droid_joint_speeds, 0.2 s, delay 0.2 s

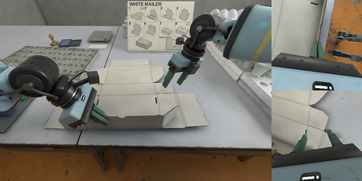R joints 141 23 -106 71 -62 75 11, 631 -100 830, -2 25 -97, 54 -81 -22, 70. L joints 118 57 -79 127 -83 64 -16, 444 125 815, 6 -54 -84, -99 -10 -1, 3. Torso joints 245. Base. Head 6 44. Camera 244 8 1148, 72 8 -69, 10 -99 0

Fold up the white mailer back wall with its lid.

[-0.27, 0.05, 0.08, -0.21, 0.20, -0.20, 0.36, 0.36, 0.00, 0.02, 0.02, 0.01, 0.02, -0.01, -0.02, 1.00, 0.000, 0.000, 0.000, 0.00, 0.00, 0.00]
